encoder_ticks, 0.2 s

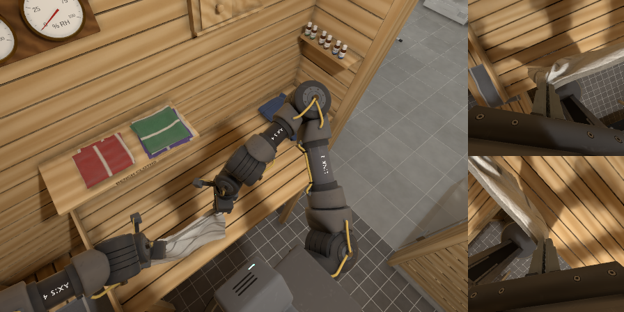R joints 124 31 -103 138 -63 11 -35, 400 -143 343, 15 20 -97, 82 -58 1, 2. L joints 127 19 -109 132 -58 9 -16, 417 91 343, 18 -16 -97, -64 -76 1, 3. Torso joints 806. Base. Camera 122 47 1189, 39 -37 -85, -66 -75 2
3455,2402,872,3620,1332,2170,1649,2,3495,2268,810,3550,1393,2150,1860,3,806,0,0,2048

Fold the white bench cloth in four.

3454,2401,871,3625,1331,2166,1658,0,3498,2255,810,3556,1383,2141,1939,0,806,0,0,2048
